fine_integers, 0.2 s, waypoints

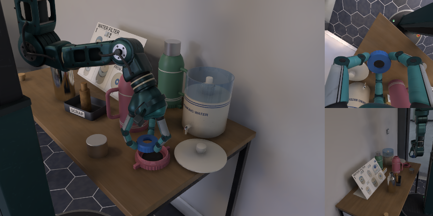R 131 -288 142, -1 -1 -100, 8 100 -1, 52, tips 0 -33 151, 29 17 152, -30 18 152. Base. Camera -331 -646 571, 72 49 -48, 58 -81 4
13121,-28813,14216,-1316,-31331,117,5167,0,-3318,15136,2948,1702,15165,-3047,1759,15155,0,0,0

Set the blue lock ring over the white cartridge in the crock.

18073,-28728,17571,526,-31369,-4,3681,0,-844,14079,-180,-99,13475,104,-84,13487,-10,1,1
